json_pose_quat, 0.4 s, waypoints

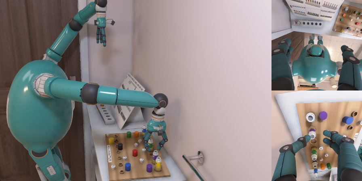R 462 -571 108, -6 3 -100, -98 16 6, 33, tips 0 -25 145, 12 25 147, -12 25 147. L 340 -4 528, 0 0 -100, 0 -100 0, 126, tips 0 75 145, 12 -74 147, -12 -74 147. Base. Camera 30 -1487 723, 32 89 -32, 94 -33 3
{"right": {"position": [0.462, -0.571, 0.108], "rotation": [0.015, 0.647, -0.762, -0.030], "gripper": 0.033, "thumb": [0.000, -0.025, 0.145], "index": [0.012, 0.025, 0.147], "middle": [-0.012, 0.025, 0.147]}, "left": {"position": [0.340, -0.004, 0.528], "rotation": [0.000, 1.000, 0.000, 0.002], "gripper": 0.126, "thumb": [0.000, 0.075, 0.145], "index": [0.012, -0.074, 0.147], "middle": [-0.012, -0.074, 0.147]}, "base": [0.000, 0.000, 0.000]}

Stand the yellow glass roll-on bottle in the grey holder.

{"right": {"position": [0.472, -0.619, 0.103], "rotation": [0.018, 0.644, -0.764, -0.024], "thumb": [0.000, -0.026, 0.145]}}
